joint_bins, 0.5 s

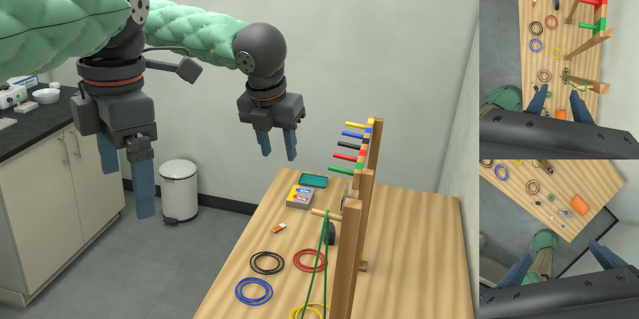R joints 6 124 18 124 -49 89 -142, 497 -408 1522, 0 0 -100, 0 -100 0, 110. L joints 116 -2 -103 71 -76 83 -83, 838 -265 1418, 27 4 -96, 44 -89 8, 43. Torso joints 857. Camera 357 -880 1799, 48 75 -46, 84 -54 0

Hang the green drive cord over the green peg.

127 129 129 128 128 127 128 255 123 91 122 93 118 127 159 47 128
